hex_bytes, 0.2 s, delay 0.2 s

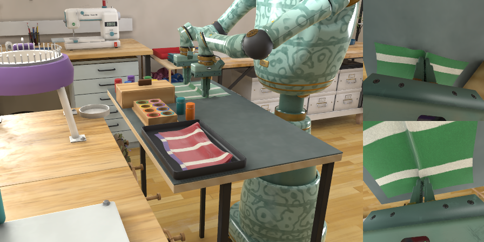R 27 414 1589, 0 100 -1, -94 0 -35, 6. L 97 414 1402, 0 100 0, -94 0 -35, 2. Base. Camera 427, 0 35 94, 100 -1 0

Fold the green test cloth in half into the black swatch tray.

80080278D800800800FE480280578D800800800FF3800800800
